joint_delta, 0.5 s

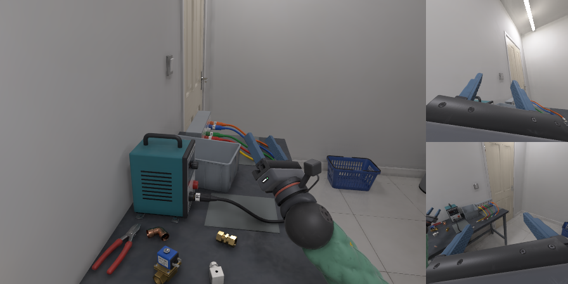R joints 73 43 -63 142 33 -49 -131, 577 59 463, 56 82 -14, 83 -55 13, 110. L joints 3 5 73 125 -99 30 -81, 368 826 305, 67 53 51, 72 -63 -28, 62. Torso joints 749. Camera -242 806 540, 91 20 -37, 22 -97 3

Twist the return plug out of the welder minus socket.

R501500501501501499501500 L671418520439744430106500
